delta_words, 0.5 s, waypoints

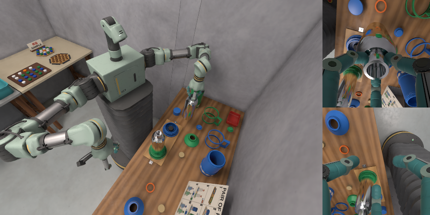R -215 683 248, 0 100 0, -30 0 95, 61, tips 0 -39 146, 33 19 146, -34 20 146. L 241 698 663, 0 100 0, 96 0 28, 33, tips 0 24 146, 21 -12 146, -22 -13 146. Base. Camera 1025, 3 78 63, 100 -4 0

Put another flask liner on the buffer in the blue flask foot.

R right 0 open 1t500500500i500500500m500500500 L left 115 down 29 near 64 cw 12 close 15t500479490i475514485m525516485 B500500500
